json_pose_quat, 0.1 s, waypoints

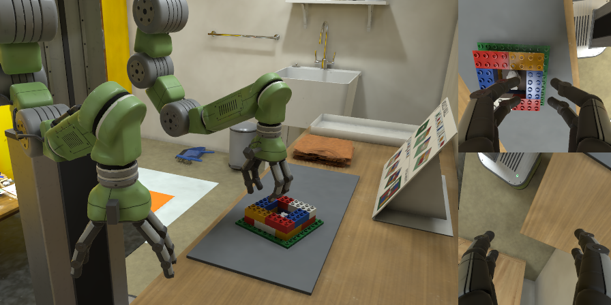R 431 -282 927, 0 0 -100, 82 57 0, 126, tips 18 -74 147, 18 74 147, -18 74 147, -18 -74 147. L 440 175 884, 0 -1 -100, -99 13 0, 48, tips 18 33 146, 18 -32 147, -18 -32 146, -18 31 146. Base. Camera 880 -659 1333, -52 78 -35, 83 56 2
{"right": {"position": [0.431, -0.282, 0.927], "rotation": [0.001, -0.461, -0.887, 0.000], "gripper": 0.126, "thumb": [0.018, -0.074, 0.147], "index": [0.018, 0.074, 0.147], "middle": [-0.018, 0.074, 0.147], "ring": [-0.018, -0.074, 0.147]}, "left": {"position": [0.440, 0.175, 0.884], "rotation": [0.001, 0.660, -0.751, 0.004], "gripper": 0.048, "thumb": [0.018, 0.033, 0.146], "index": [0.018, -0.032, 0.147], "middle": [-0.018, -0.032, 0.146], "ring": [-0.018, 0.031, 0.146]}, "base": [0.000, 0.000, 0.000]}

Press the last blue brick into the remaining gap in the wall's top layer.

{"right": {"rotation": [0.003, -0.459, -0.888, -0.001]}, "left": {"position": [0.408, 0.178, 0.934], "rotation": [0.000, 0.660, -0.751, 0.001], "gripper": 0.100, "thumb": [0.018, 0.059, 0.147], "index": [0.018, -0.058, 0.147], "middle": [-0.018, -0.058, 0.146], "ring": [-0.018, 0.058, 0.147]}}
